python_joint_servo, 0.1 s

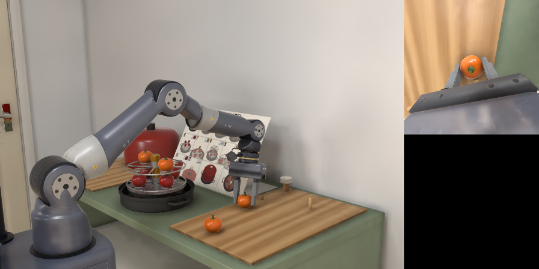R joints 5 66 43 -7 85 -26, 635 -80 34, -23 -10 -97, -37 93 -1, 48. Torso joints 512. Base. Camera -413 -1142 562, 62 75 -20, 77 -64 -3
arm.servo_j([0.093, 1.144, 0.748, -0.121, 1.477, -0.445])
arm.gripper.move(0.048)
torso.move(0.512)
base.move(0.000, 0.000, 0.000)

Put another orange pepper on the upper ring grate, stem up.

arm.servo_j([0.083, 1.107, 0.747, -0.118, 1.514, -0.441])
arm.gripper.move(0.045)
